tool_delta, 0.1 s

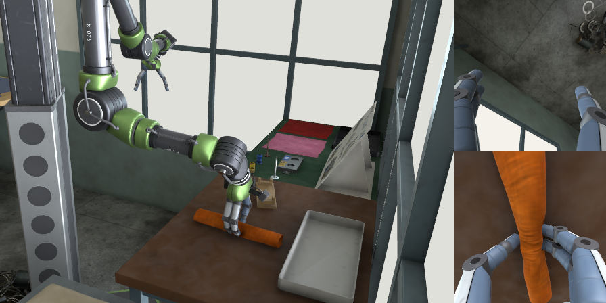R 58 575 962, 1 100 0, -51 0 -86, 26, tips 0 -22 147, 12 22 148, -12 20 148. L -345 429 1961, 0 100 0, -97 0 -24, 126, tips 0 75 145, 12 -74 147, -12 -74 147. Base. Camera 593, 2 35 94, 100 -5 0

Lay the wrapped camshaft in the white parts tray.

R500500503500500500483t500528488i500478492m500481492 L500499500500500500500 B500500500
